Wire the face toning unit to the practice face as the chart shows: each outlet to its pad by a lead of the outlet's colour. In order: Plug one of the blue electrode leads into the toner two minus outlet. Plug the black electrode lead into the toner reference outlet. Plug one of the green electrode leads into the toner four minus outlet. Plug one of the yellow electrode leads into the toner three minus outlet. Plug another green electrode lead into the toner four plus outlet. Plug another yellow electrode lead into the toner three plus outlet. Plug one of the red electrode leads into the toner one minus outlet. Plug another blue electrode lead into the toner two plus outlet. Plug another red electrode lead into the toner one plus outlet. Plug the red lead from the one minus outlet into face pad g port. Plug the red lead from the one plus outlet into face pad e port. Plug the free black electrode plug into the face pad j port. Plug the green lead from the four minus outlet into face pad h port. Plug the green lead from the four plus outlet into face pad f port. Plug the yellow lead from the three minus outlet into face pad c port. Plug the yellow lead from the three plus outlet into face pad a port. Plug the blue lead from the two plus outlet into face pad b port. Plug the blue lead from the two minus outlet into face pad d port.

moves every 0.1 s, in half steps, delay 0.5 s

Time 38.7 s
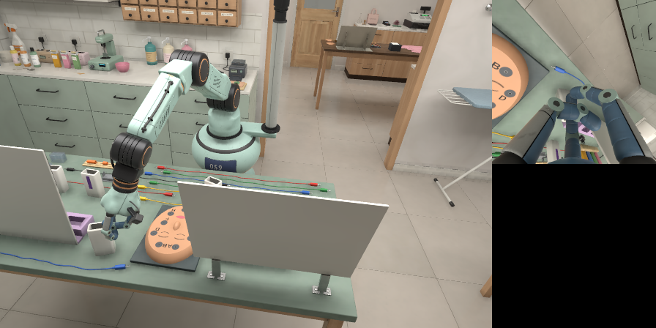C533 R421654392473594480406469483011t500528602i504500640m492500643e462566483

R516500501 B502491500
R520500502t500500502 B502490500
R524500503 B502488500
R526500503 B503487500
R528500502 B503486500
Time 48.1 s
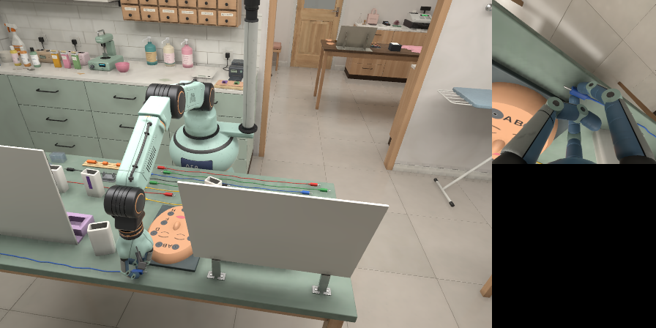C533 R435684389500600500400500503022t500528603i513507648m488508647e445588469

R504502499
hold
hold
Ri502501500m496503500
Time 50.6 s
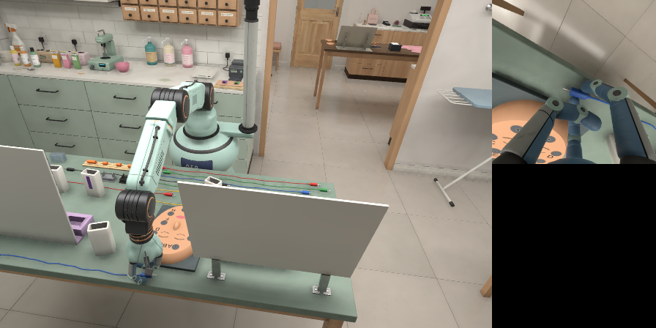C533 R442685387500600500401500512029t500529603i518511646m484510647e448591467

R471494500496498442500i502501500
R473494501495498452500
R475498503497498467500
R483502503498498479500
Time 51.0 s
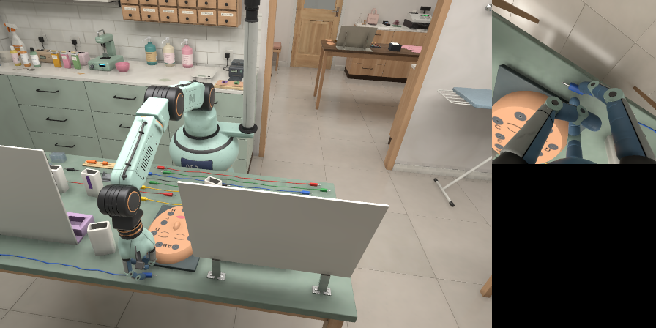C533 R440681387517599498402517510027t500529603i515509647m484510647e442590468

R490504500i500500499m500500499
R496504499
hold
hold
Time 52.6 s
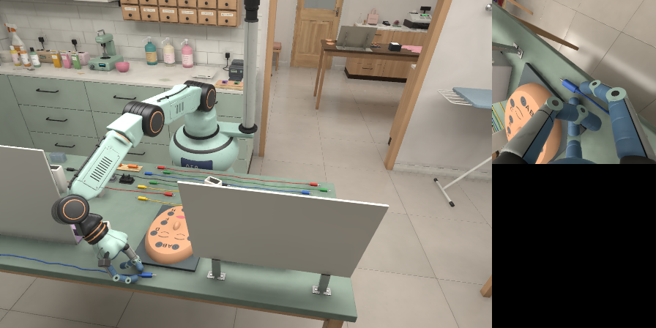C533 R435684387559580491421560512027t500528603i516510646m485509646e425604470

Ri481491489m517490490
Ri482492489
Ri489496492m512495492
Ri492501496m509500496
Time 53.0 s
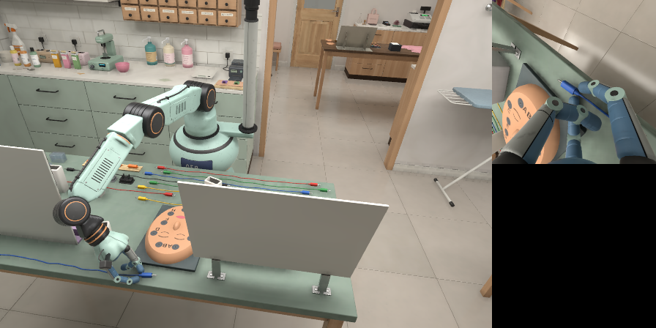C533 R435685387559580490421560512025t500529602i515507646m486508646e426605470

hold
Rt500500499
hold
hold
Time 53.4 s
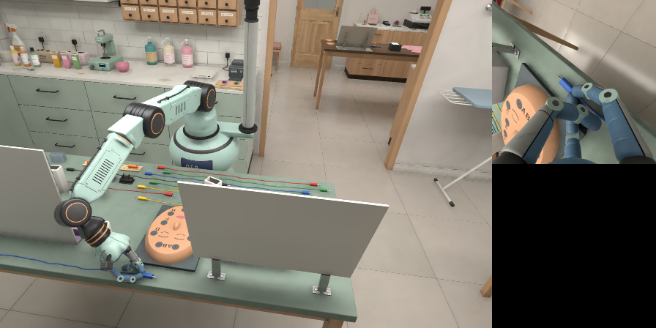C533 R435686387559580491421560512013t500528603i507501642m492500643e426605470

hold
R504484501498504500500
R508466502495506497500
R512446502491510494500
R516432503489512492500
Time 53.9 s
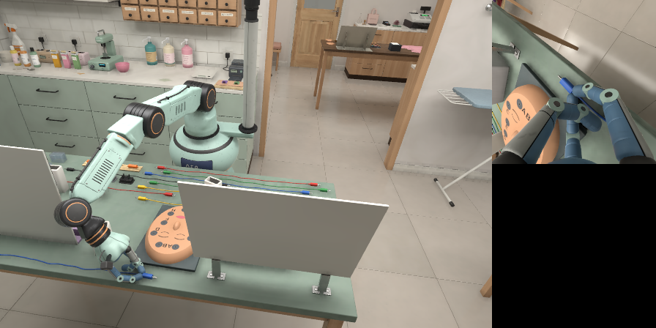C533 R435685387559580491421560512013t500528602i507502643m492502643e426605469

R518414504486516489500
R520404504484516487500
R518398504483516484500
R518398502483516482500
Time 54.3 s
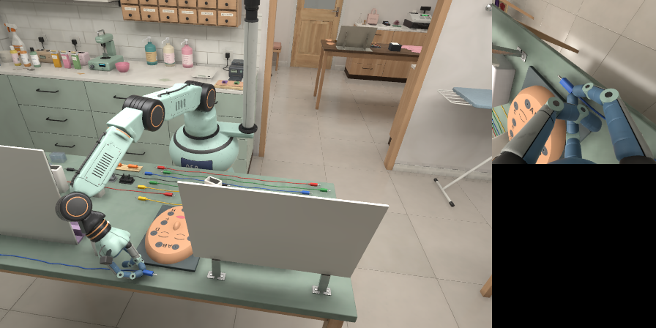C533 R436681387560579487422562513014t500528602i507502643m492502643e426599470

R518400502485514483500
R516402501486512481500
R516400501484512480500
R516398503484512480500
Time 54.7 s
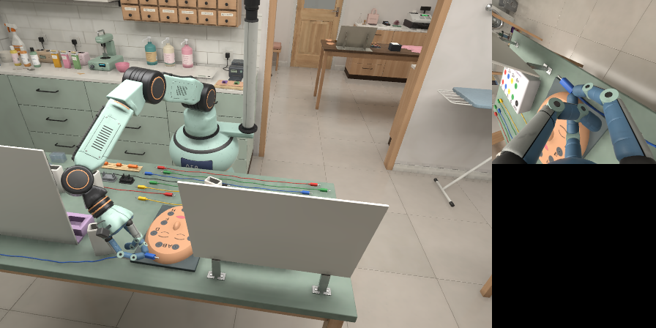C533 R440664387563572473428568515013t500528602i507502643m492502643e428579476

R516400503486510481500
R516402501486510481500
R516402501486508481500
R516400501486508481500
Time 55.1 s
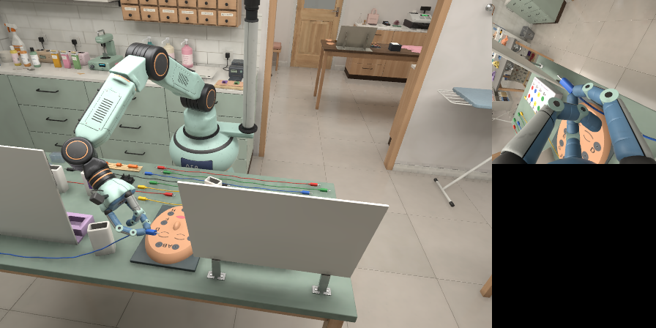C533 R444639387569558456441580513013t500528602i507502643m492502643e430563485

R514400501486508481500
R516398501484506480500
R516402501486504481500
R515400499486504481500
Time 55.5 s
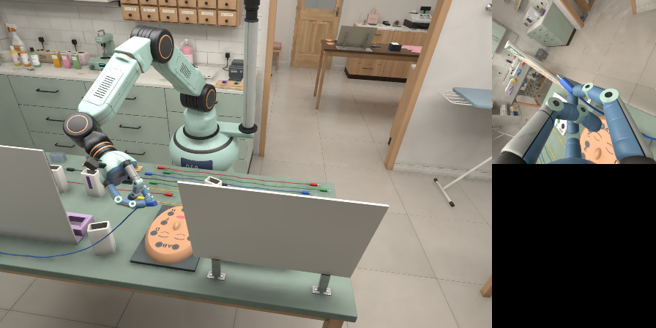C533 R448616387571542444454588508013t500528602i507502643m492502643e433552493

R515400499486504481500
R516400499488504481500
R516402499487504483500
R516402499487504483500
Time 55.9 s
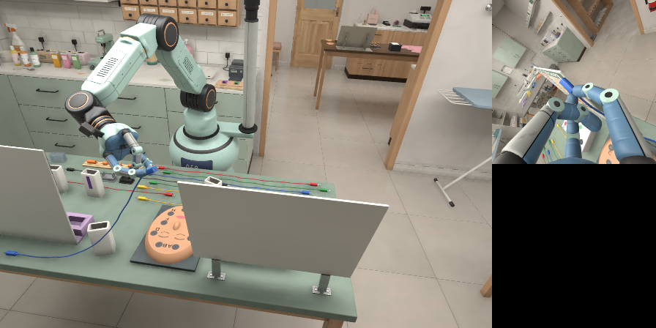C533 R451594387573525436467594499013t500528602i507502643m492502643e436544500

R518400500487502483500
R516406501489502485500
R514420501490502488500
R510438500491500492500
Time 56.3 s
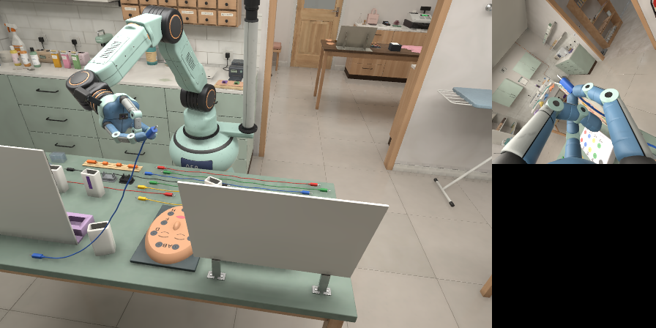C533 R454571387573509432480598491013t500528602i507502643m492502643e439540506

R509456498495500493500
R506468499497500495500
R506476501496500497500
R504482501496502497500
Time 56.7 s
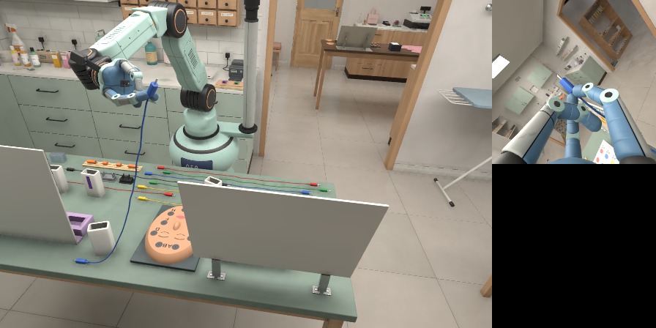C533 R458550387572495431490598483013t500528602i507502643m492502643e442536510

hold
R500498500
hold
hold
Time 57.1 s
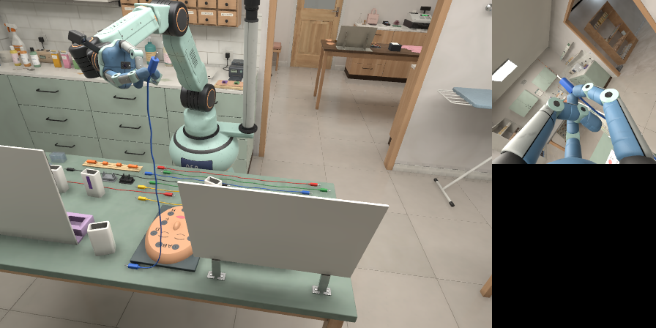C533 R460541386572490431494598479013t500528602i507502643m492502643e443535511

hold
hold
hold
hold
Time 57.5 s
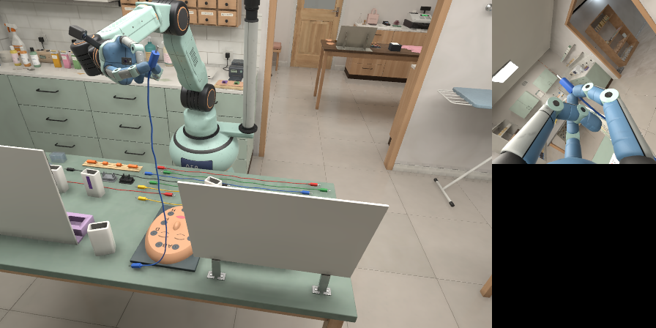C533 R460539386571488431495598478013t500528602i507502643m492502643e443535512

hold
hold
hold
hold
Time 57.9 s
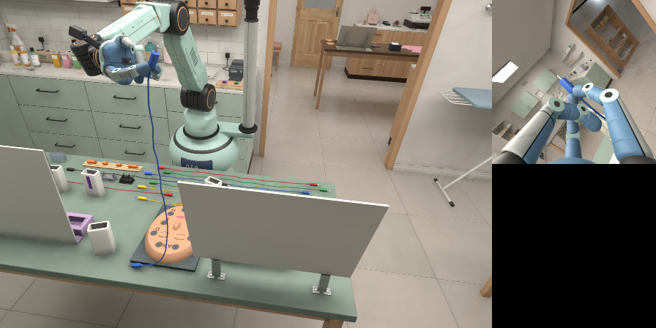C533 R460539386571488430495598478013t500528602i507502643m492502643e443535512

hold
hold
R491482504498500500500
R482464511
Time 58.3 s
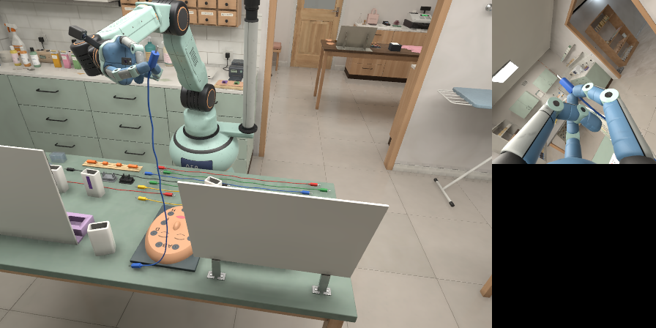C533 R460539386571488430495598478013t500528602i507502643m492502643e443535512

R471450521496502499500
R463442529496504497500
R457440540496504497500
R455446550496504499500
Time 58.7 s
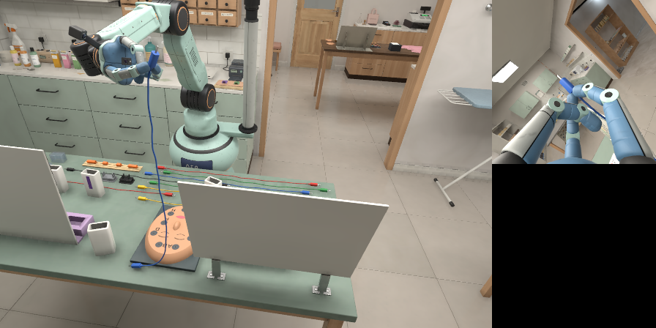C533 R460539387571488431495597478013t500528602i507502643m492502643e443535512

R453452558
R453460562500502502500
R454470566501502504500
R453476570501502504500
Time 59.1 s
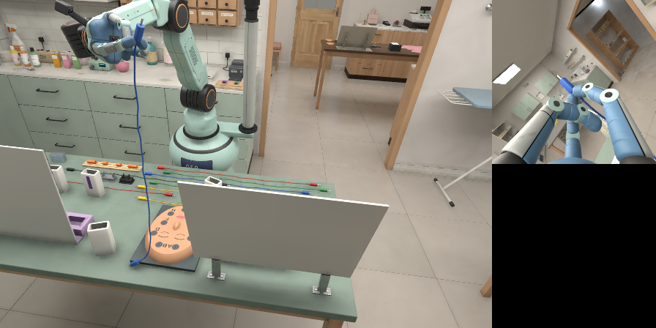C533 R453527392569485430496597476013t500528602i507502643m492502643e443533515

R455482572503502505500
R455490572503502505500
R455496572505502505500
R454502574507502507500
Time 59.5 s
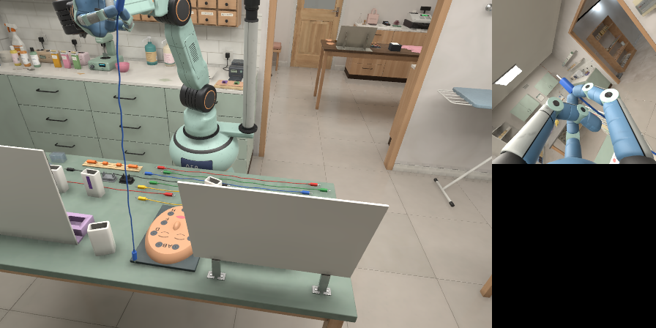C533 R443518404568485428494597475013t500528602i507502643m492502643e443529524

R454508574507502507500
R457516573507502507500
R459524573508500510500
R461530570510500510500
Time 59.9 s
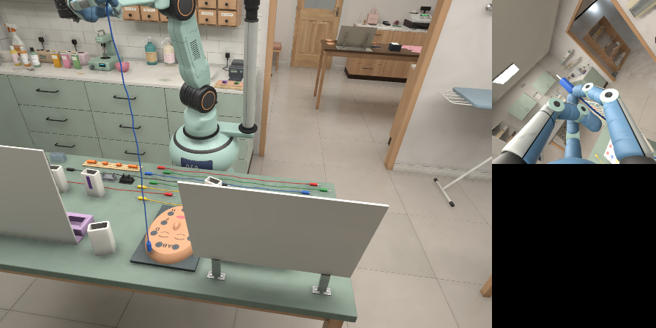C533 R432514420567489426491597477013t500528602i507503643m492502643e445526533

R464542566512502511500
R473552560512502511500
R486554546510502510500
R498552532509500508500
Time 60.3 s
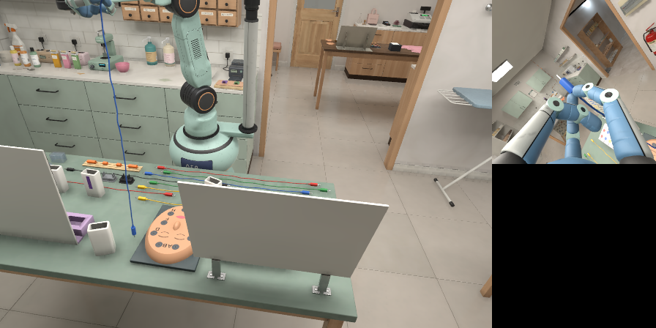C533 R423517437565496424485597482013t500528602i507503643m492502643e448524540

R505544517507500506500
R507532507505500505500
R505516503
hold
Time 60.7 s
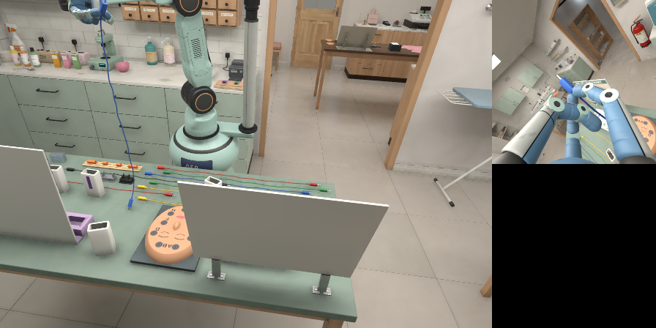C533 R416526451564507423477597490013t500528602i507503643m492502643e451523543

hold
hold
hold
hold
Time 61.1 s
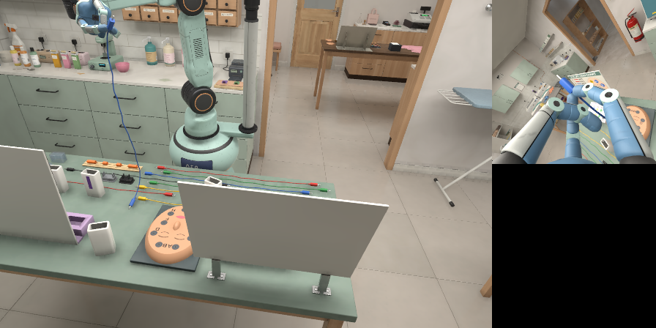C533 R417535454563512423474596494013t500528602i507503643m492502643e453523545

hold
hold
hold
hold
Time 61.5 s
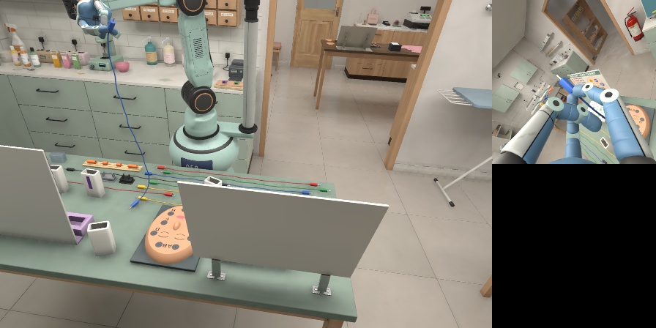C533 R417535454563513423473596494013t500528602i507503643m492502643e454523545

hold
hold
hold
hold
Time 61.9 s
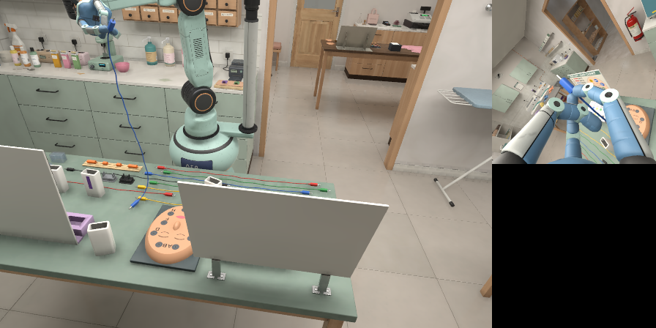C533 R417535454563513423473596494013t500528602i507503643m492502643e454523545

hold
hold
hold
hold
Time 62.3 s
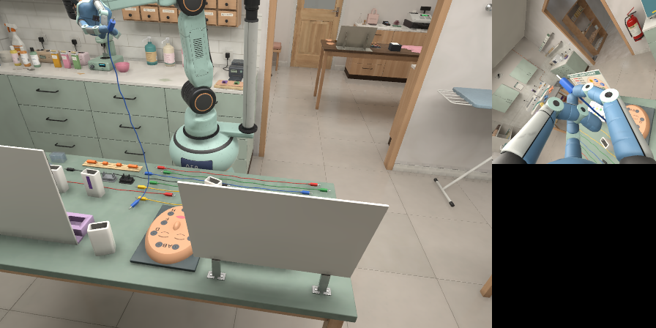C533 R417535454563513423473596494013t500528602i507503643m492502643e454523545

hold
hold
hold
hold
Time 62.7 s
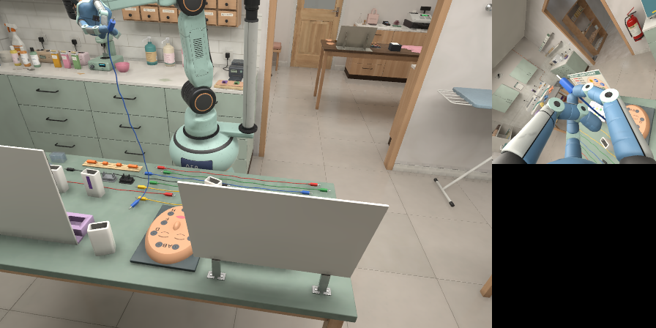C533 R417535454563513423473596494013t500528602i507503643m492502643e454523545

hold
hold
hold
hold
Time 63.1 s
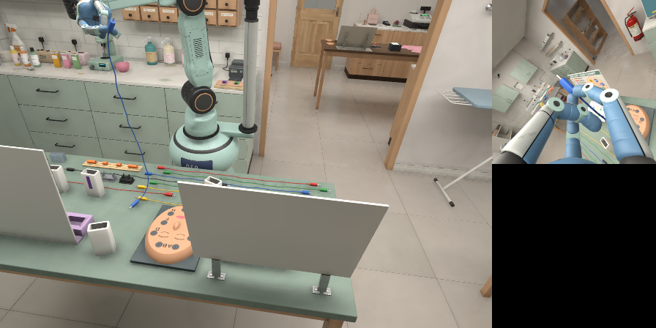C533 R417535454563513423473596494013t500528602i507503643m492502643e454523545

hold
hold
hold
hold
